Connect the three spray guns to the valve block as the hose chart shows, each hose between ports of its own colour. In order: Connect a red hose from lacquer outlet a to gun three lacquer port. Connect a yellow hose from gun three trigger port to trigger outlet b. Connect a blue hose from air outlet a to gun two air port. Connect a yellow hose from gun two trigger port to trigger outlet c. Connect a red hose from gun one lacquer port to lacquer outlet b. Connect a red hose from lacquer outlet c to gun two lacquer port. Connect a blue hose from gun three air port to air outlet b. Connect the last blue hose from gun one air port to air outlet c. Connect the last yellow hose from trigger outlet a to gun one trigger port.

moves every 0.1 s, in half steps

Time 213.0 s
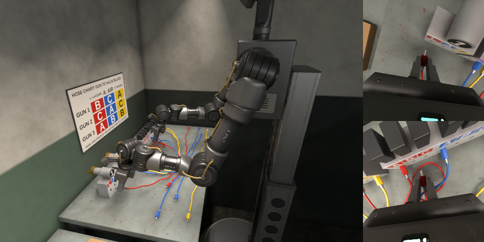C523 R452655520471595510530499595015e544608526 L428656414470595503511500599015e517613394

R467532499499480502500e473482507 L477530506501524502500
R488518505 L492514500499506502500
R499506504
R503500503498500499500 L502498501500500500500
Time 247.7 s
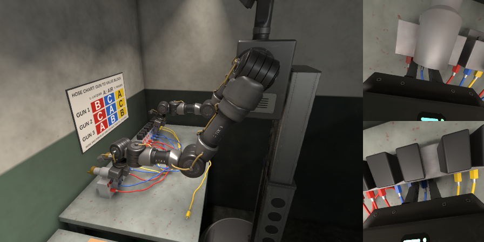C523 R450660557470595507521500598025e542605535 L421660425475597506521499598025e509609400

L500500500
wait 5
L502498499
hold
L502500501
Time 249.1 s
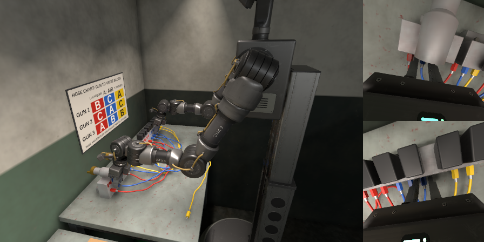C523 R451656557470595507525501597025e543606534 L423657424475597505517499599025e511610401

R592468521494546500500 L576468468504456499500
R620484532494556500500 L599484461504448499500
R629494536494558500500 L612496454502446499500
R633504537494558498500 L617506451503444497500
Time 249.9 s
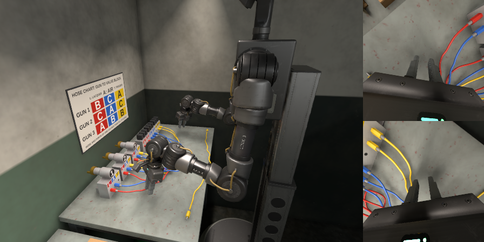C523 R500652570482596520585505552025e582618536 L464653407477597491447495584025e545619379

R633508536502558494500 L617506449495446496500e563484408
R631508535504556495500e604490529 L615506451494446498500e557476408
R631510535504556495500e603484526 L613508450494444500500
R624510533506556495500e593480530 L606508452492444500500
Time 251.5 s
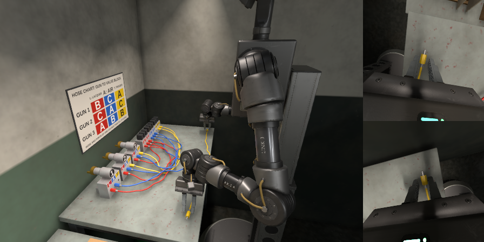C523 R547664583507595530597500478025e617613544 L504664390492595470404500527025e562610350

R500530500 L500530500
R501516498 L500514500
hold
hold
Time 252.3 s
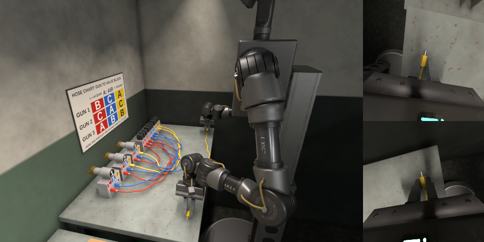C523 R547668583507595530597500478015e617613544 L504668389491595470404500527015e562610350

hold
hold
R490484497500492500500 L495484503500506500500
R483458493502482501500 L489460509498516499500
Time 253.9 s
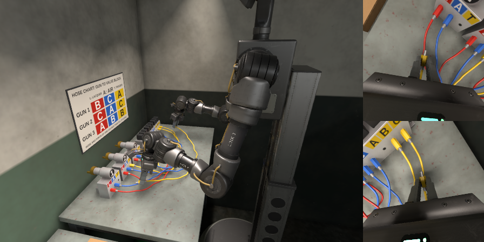C523 R484652570476594524561495579015e568615539 L451652421469594488479506598015e528616385

R378516482494440500500 L395518552507558498500
R396530492493444502500 L411532540508554500500
R430536498495462503500 L441538524506536500500
R460532501497482503500 L467534513504516499500
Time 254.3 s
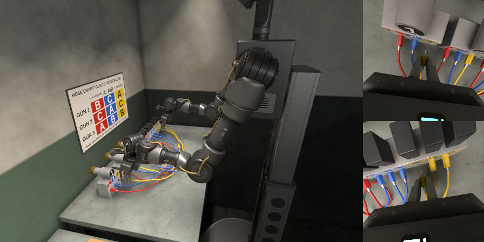C523 R459657567470595508523499597015e549608537 L430658431470595506520500598015e516612398

R487520502 L487520502502504501500
R499508502
R502500501500500500500
L502502499
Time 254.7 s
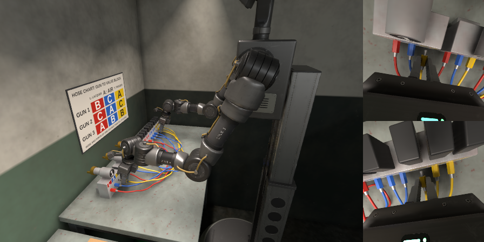C523 R457660568469595507521500598015e547607538 L428660432470595507521499598015e515612398

R500500500
hold
hold
L500502500
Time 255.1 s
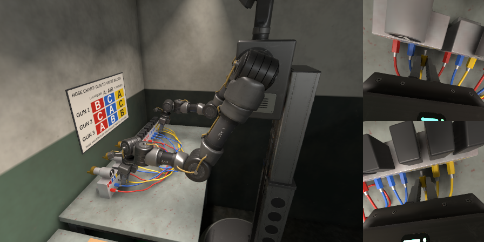C523 R457660568469595507521500598015e547607538 L428660432470595507521499598015e515612398

hold
hold
hold
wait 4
R496500501 L496498501
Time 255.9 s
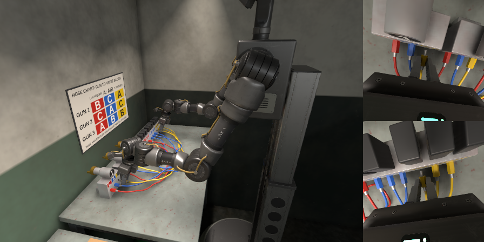C523 R457660568469595507521500598015e547607538 L428661432470595507521499598015e515612398

R489500503 L489498501
R484500504500498500500 L482498503
R480500504 L480498504
R477500506 L475498505
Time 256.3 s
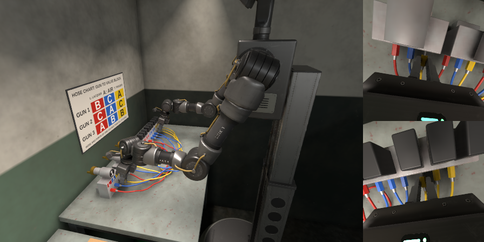C523 R455660568469595506520500598015e544605539 L426660432471595507521500598015e512610398

R473498507 L469502505
R469500507 L469502505e472484496
R466500509 L467502507e472484496
R467500507 L469502505
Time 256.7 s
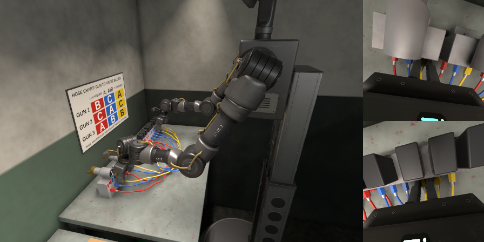C523 R453660569471596506520500598015e540602541 L423660433472596506521500598015e507608399

R474500505 L476502503
R482500503 L485502502
R492500500 L494502500
R500500500 L501502498
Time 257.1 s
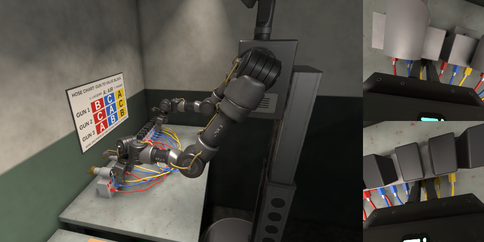C523 R453660569470595506521500598015e541603541 L423660433471596507521500598015e509608398

R504500499 L505502497
L505502497
R504498499 L505502497
hold
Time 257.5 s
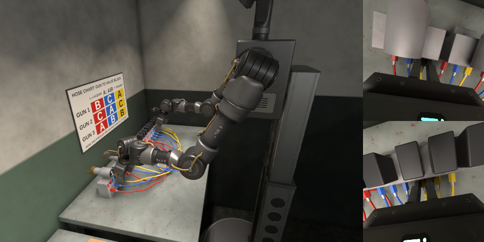C523 R453660569469595506520500598015e543604540 L423660433470595507521499598015e510609398

hold
R500498500500500500510 L502502499498500499510
R498498499 L501502498
hold
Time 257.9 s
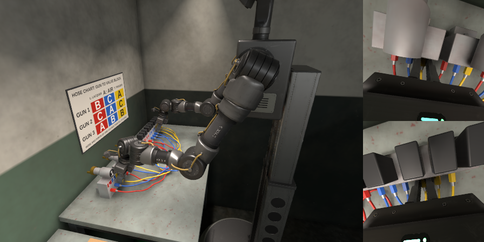C523 R453660569469595506520500598015e543604540 L423660433470595507521500598015e510609397

hold
hold
hold
R500500500
hold
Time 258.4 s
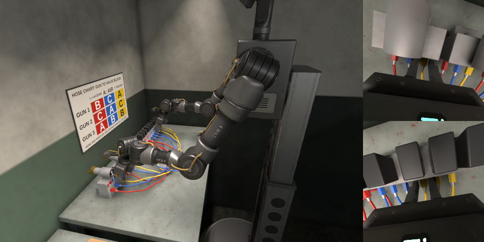C523 R453660569469595506520500598025e543604540 L423660433470595507521500598025e510609397

hold
hold
hold
L500498500
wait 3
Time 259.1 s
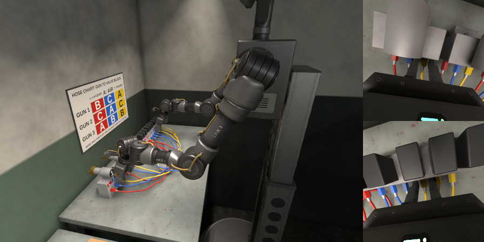C523 R453660569469595506520500598025e542604540 L423660433470595507521500598025e510609398

R504482499 L504480499
R511460499501500502500 L511458499501500502500
R527434493502500509500 L526434495503500511500
R540424491504500516500 L541424489504500516500
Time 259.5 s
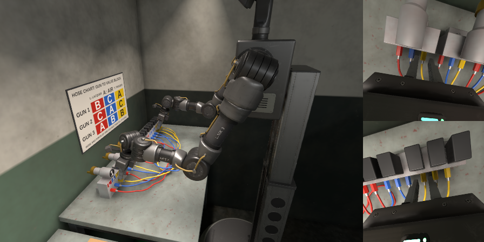C523 R456651568465593507520500598025e545606538 L427651432466594508521500598025e513611398

R533444493502500513500 L534444491502500513500
R516478496e512512474
R498500499e498504479 L498500499
Re496502480
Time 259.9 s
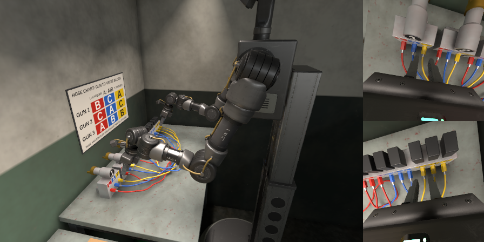C523 R459646567461592508520501598025e549610531 L430646431462592508521500598025e519614398

Re496500484
Re496498486
R525480495503502505540 L525480495501500504540
R560452489504502514540 L558452488502500513540
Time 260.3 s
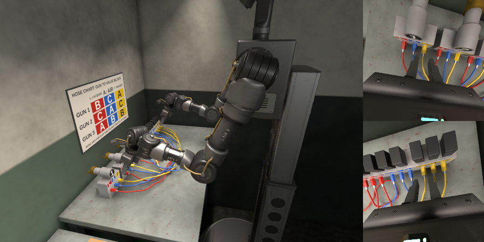C523 R461643567459591509521500598030e549610527 L432643431460591509521500598025e520614398

R584434483505500518540 L582434483504500520540
R589430483504500520533 L589430483506500523540
R572442484505502518500e546516436 L572444484505500518531
R547462489504502514500e530510455 L547464489502500513500
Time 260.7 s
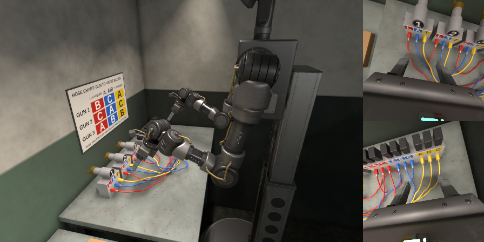C523 R478630563447584512521500598070e561616514 L448630427447584512521499598069e539619398

R525482495502500507500e518504476 L523482494502500509500
Re507502492 L507494498
R502500501500500500500 L501498502500500500500
R501500502
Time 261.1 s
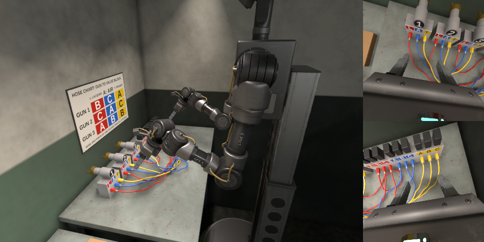C523 R479629563445583512521500598070e563616511 L450629427445583512521500598069e543620396

hold
hold
hold
hold
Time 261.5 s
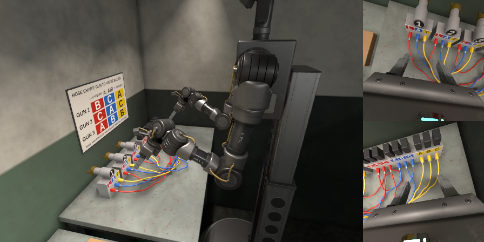C523 R479629563445583512521500598070e563616511 L450629427445583512521500598069e542620396

hold
hold
hold
hold
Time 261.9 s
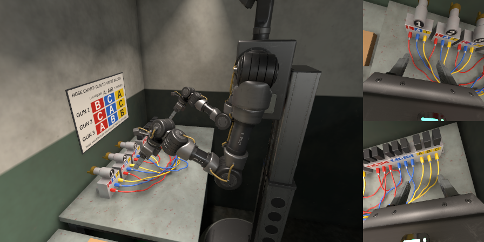C523 R480629563445583512521500598070e563616511 L450629427445583512521500598069e542620396

hold
hold
hold
hold
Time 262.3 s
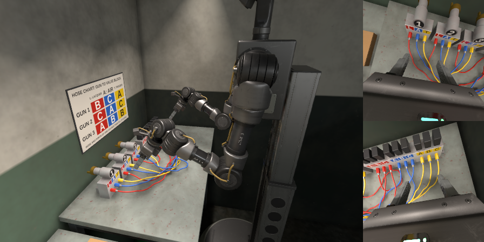C523 R479629563445583512521500598070e563616511 L450629427445583512521500598069e542620396

done
